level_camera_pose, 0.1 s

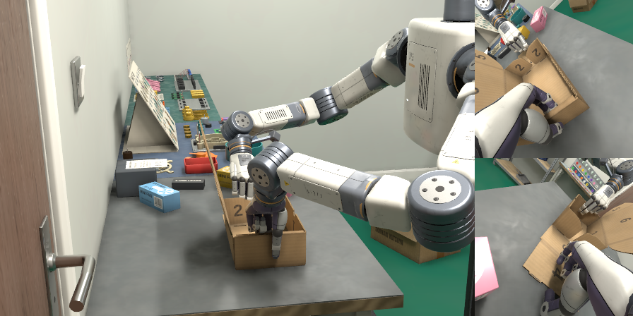R 23 582 1516, -3 99 -11, 22 -10 -97, 31, tips 16 15 107, 16 79 108, 6 44 75, -10 40 66, -21 39 60. L 64 544 1165, 0 99 -11, 8 -11 -99, 5, tips 16 -34 124, 23 -54 123, 6 -53 123, -10 -43 53, -22 -42 50. Base. Camera 582, -1 28 96, 100 2 0
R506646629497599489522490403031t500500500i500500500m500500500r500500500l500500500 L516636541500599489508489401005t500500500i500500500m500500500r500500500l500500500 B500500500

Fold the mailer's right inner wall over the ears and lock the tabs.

R506647627498599489522490403031t500500501 L516639541503599489508489401000t501479493i499502498m500504498r500500503l500500501
